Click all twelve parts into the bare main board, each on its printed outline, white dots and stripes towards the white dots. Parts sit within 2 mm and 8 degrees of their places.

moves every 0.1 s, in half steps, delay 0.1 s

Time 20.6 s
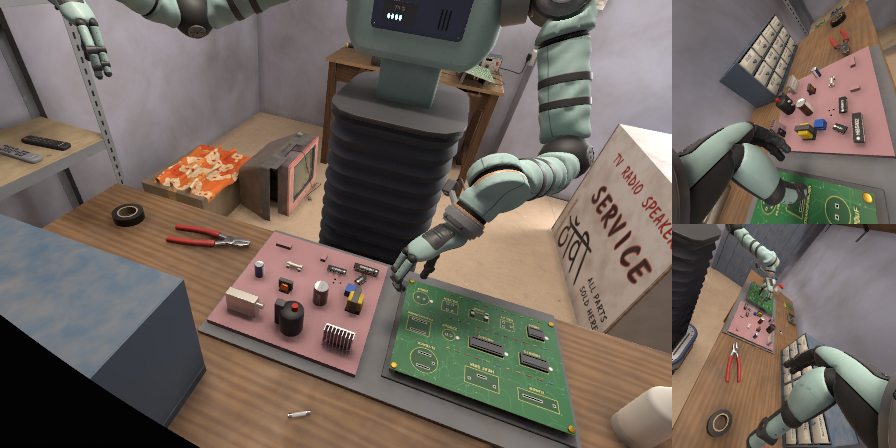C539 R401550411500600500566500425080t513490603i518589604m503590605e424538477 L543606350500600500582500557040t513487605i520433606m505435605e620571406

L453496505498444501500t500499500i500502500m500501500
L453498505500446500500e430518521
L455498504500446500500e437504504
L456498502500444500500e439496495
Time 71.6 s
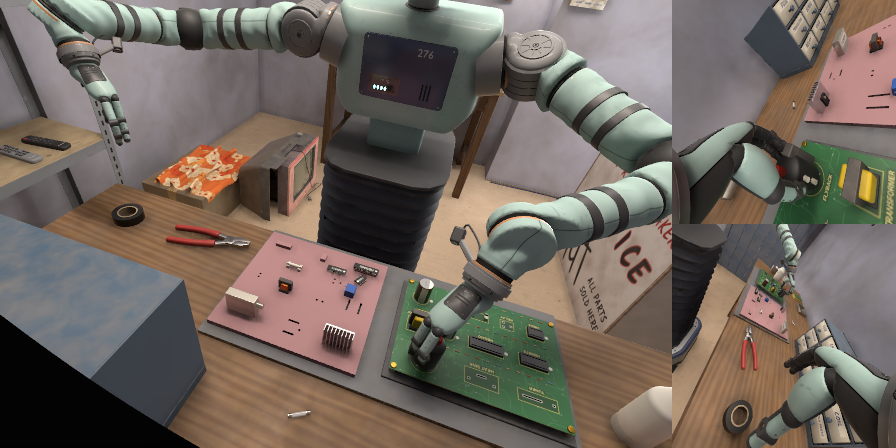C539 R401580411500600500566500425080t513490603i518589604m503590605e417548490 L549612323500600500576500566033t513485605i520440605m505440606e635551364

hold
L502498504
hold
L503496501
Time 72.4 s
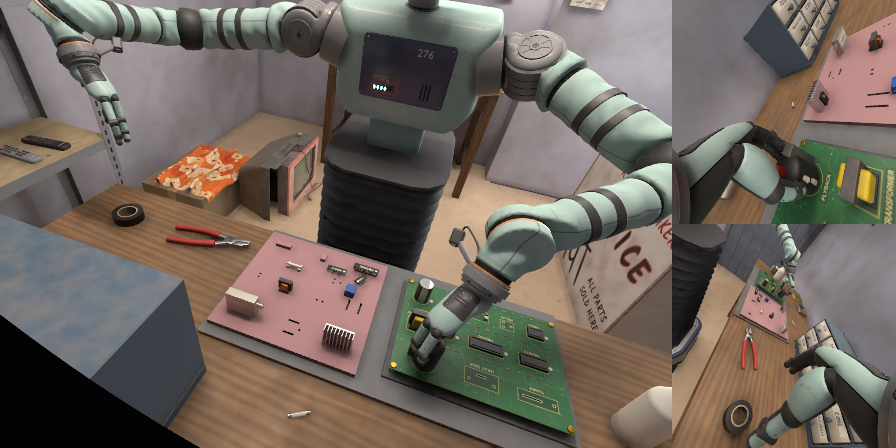C539 R401580411500600500566500425080t513490603i518589604m503590605e417548490 L549613323500600500576500566033t512485605i520440606m505440606e635551364

L503512501t503465487i498518495m499518493
L503518501
L503524501
L503528501
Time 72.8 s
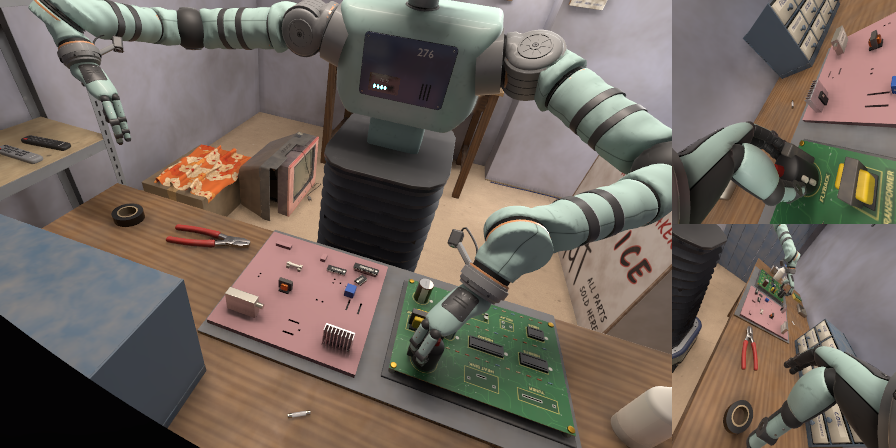C539 R401580412500600500566500425080t513490603i518589604m503590605e417548490 L549614323499600499575501566031t512485604i521441605m505440605e634552364

L504526500
hold
L504514500
L504506500
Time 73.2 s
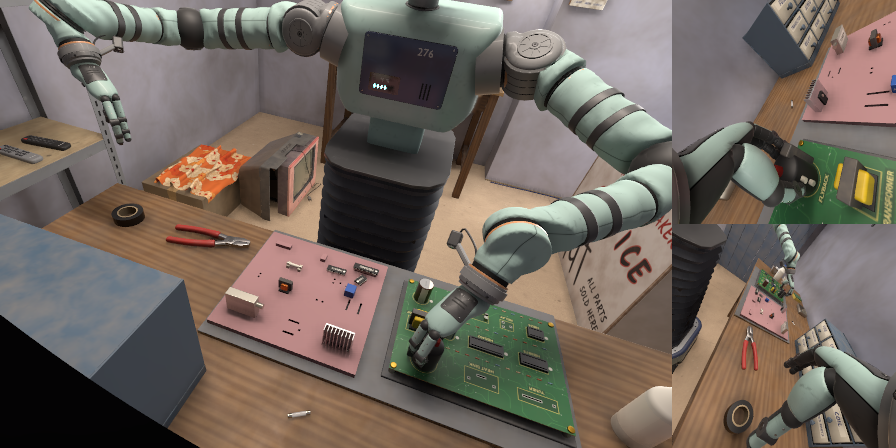C539 R401580412500600500566500425080t513490603i518589604m503590605e417548489 L549614323499600499575501566031t511485604i521442605m504441605e634553364

L504498500
L505490502
L504488503
L503488501t504465488i497518494m500518493
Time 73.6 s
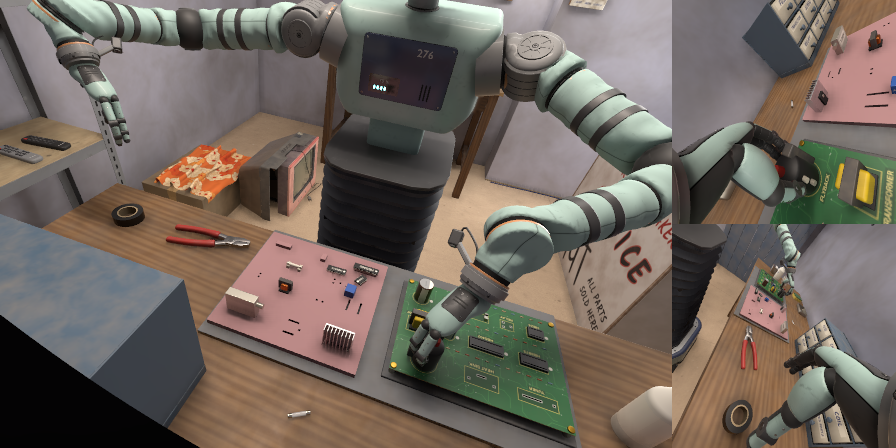C539 R401580411500600500566500425080t513490603i518589604m503590605e417548490 L549613323500600500575500566031t512485604i521442606m504440605e635552364

hold
hold
hold
L503494501t502473492i497514496m500514495
L503496501t501490499i499505499m500505499
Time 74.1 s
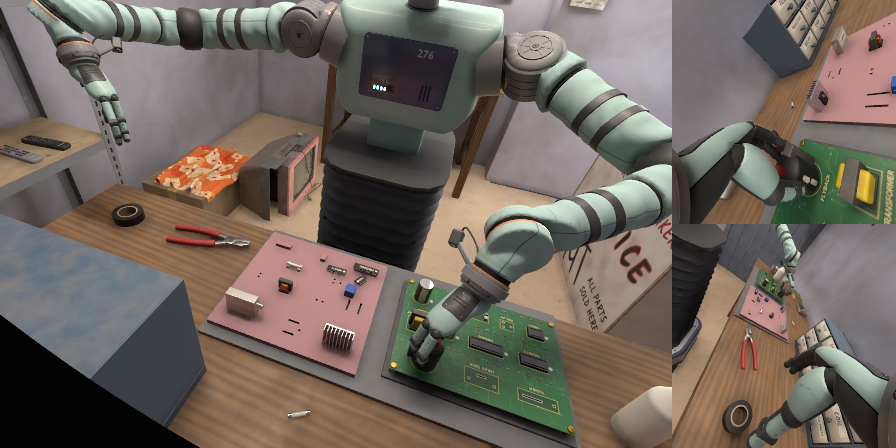C539 R401580411500600500566500425080t513490603i518589604m503590605e417548490 L549613323500600500576500566031t512485604i522442606m504440605e635552364

L504496503t500501500i500499500m500499500
Lt500501500i500499500m500499500
L503494501t500501500i500498500m500498500
L503490501t500502500i500498500m500498500
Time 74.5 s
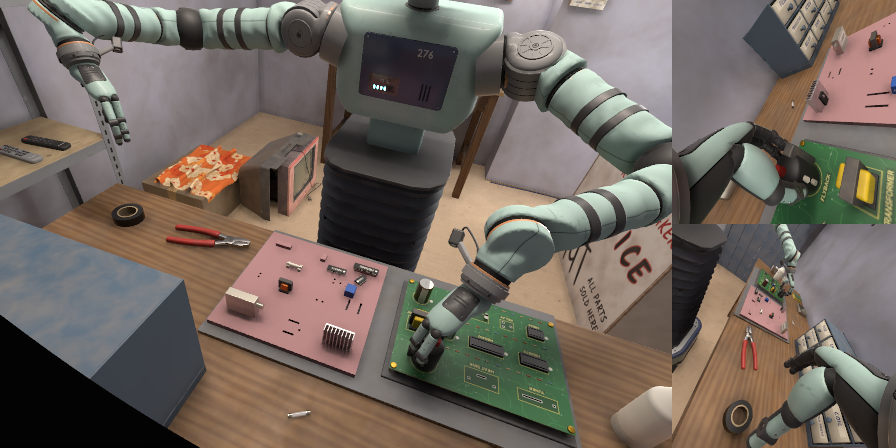C539 R401580411500600500566500425080t513490603i518589604m503590605e417548490 L549613323500600500576501566036t512487605i522439606m504438606e635552364

L502480504t500504499i500494499m500495499
L497472504t500506499i499491499m500493499
L487468504499496498500t501503500i498493500m501495500
L470470511500492500500i498497500m501497500
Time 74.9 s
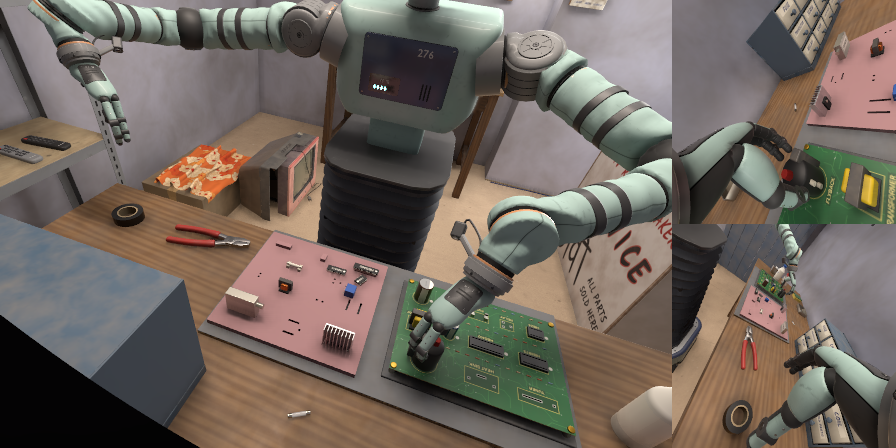C539 R401580411500600500566500425080t513490603i518589604m503590605e417548490 L548608323500600499575500567048t512492604i521431605m505432605e634549363

L443478520500488500500t500499500
L419488525500482500500
L396494529500478500500t500499500
L381496535500476500500
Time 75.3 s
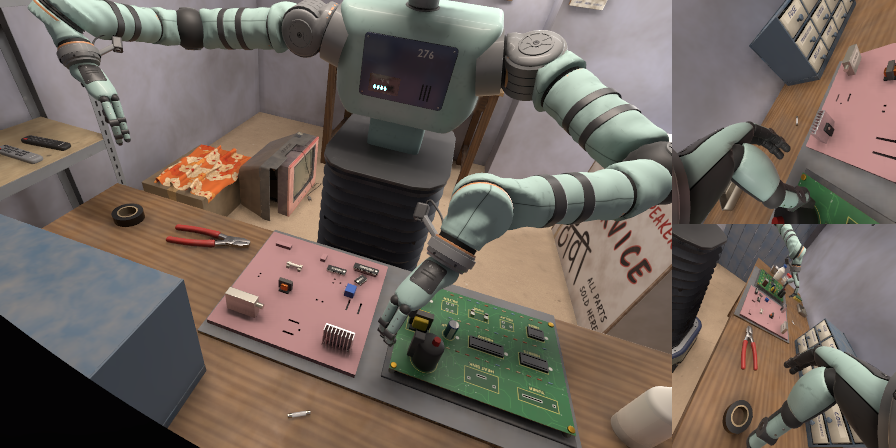C539 R401580411500600500566500425080t513490603i518589604m503590605e417548490 L531605328500600500566500575048t512491604i520431605m505431605e619552358

L376496537498476501500e369516487
L376498537498474501500e363510499
L376498537498474501500e357508513
L377498536498476501500
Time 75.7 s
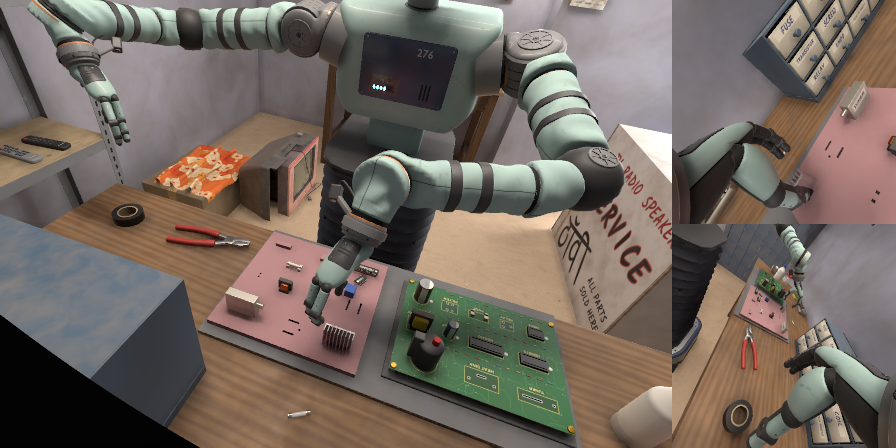C539 R401580411500600500566500425080t513490603i518589604m503590605e417548490 L503605336501600500550500587047t513491604i520431605m505431605e589555358

L384500536499476503500
L394504533499478503500
L417510526498482501500
L444514517498486501500
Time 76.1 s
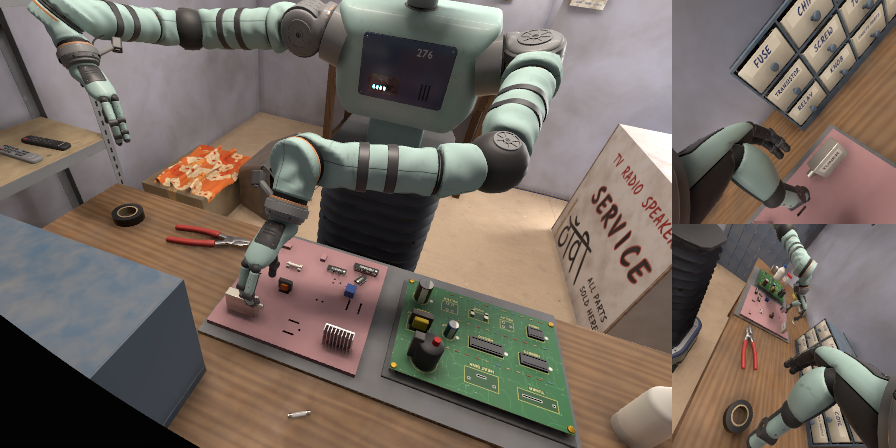C539 R401580411500600500566500425080t513490603i518589604m503590605e417548490 L479607342501600500535500594047t513491604i520431605m505431605e563556368

L471514510
L491512504499498503500
L498508501
L503504501500500500500
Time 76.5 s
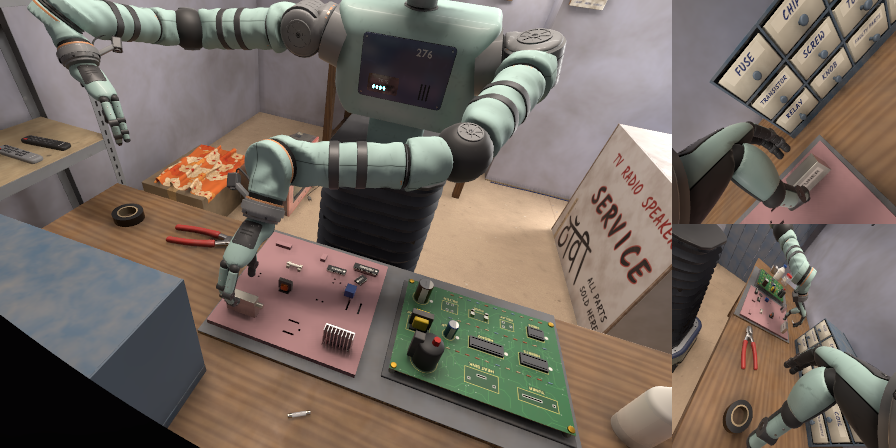C539 R401580411500600500566500425080t513490603i518589604m503590605e417548490 L475610343500600500532500595047t513491604i520431605m505431605e558556372

hold
hold
L503496501
hold
hold
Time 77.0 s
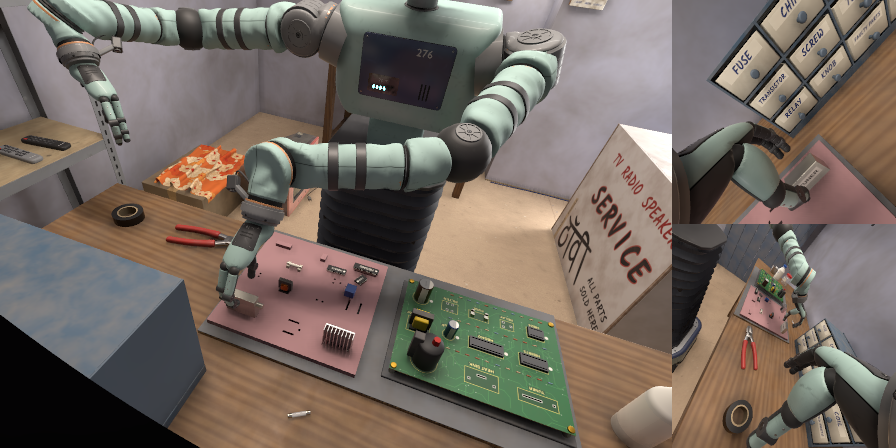C539 R401580411500600500566500425080t513490603i518589604m503590605e417548490 L475611343500600500532500595047t513491604i520431605m505431605e557557372

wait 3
L501498502t500495500i500505500m500505500
L501500502
L503506501501498502500t500495500i500505500m500505500
L503514501t500496500i500505500m500505500
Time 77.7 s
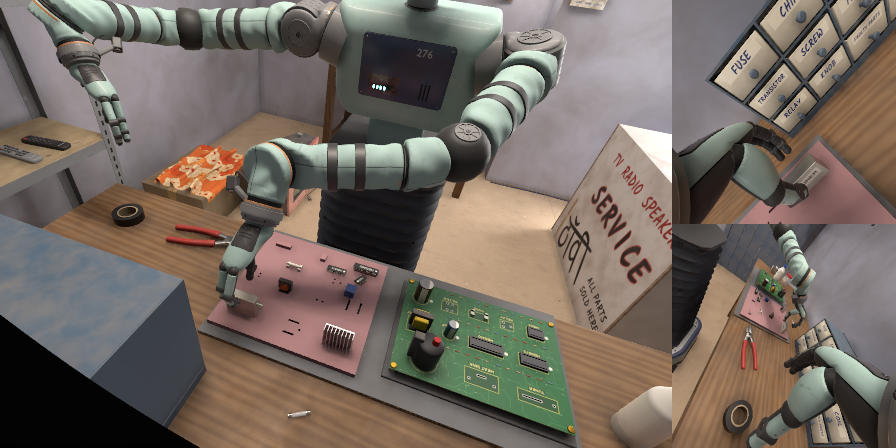C539 R401580411500600500566500425080t513490603i518589604m503590605e417548490 L475612343500600500531500595038t513486604i520436605m505435605e557557373

L503520501t500496500i500505500m500505500
L503522501t500496500
L503518501t500499500i500501500m500501500
L503514501t501490498i499505499m500505498
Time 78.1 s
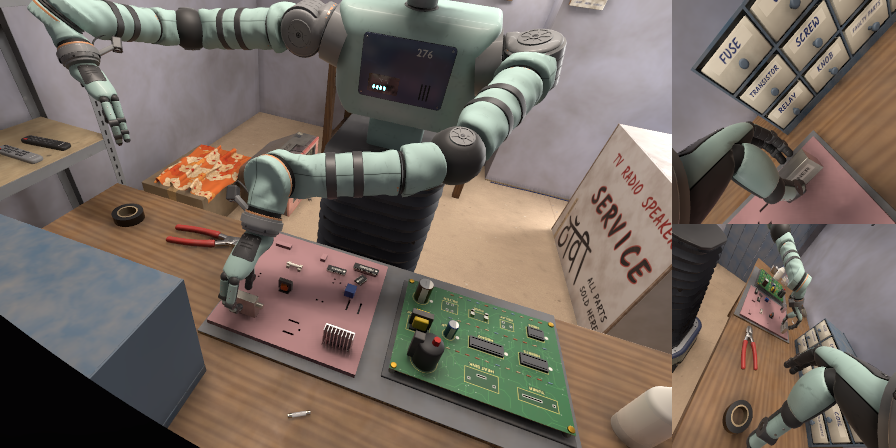C539 R401580411500600500566500425080t513490603i518589604m503590605e417548490 L474617343500600500531500595030t513483604i520440605m505440605e556559375

L501508502t500499500i500501500m500501500
L504504503t500492498i500504499m500504499
Lt499503501i501498501m500498501
hold
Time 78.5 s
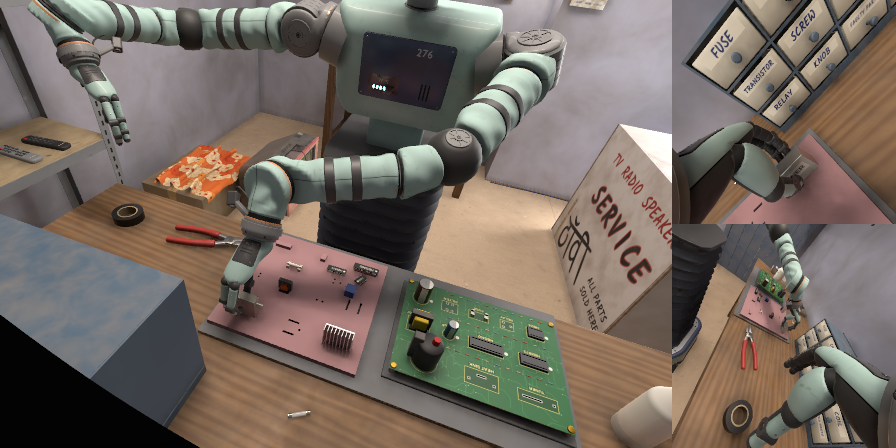C539 R401580411500600500566500425080t513490603i518589604m503590605e417548490 L474619343500600500531500595021t513477603i520443605m505443605e556560375

L503496501
hold
Lt500497500i500505500m500503500
Lt500494500i500507500m500505500
Li500507499m500505500
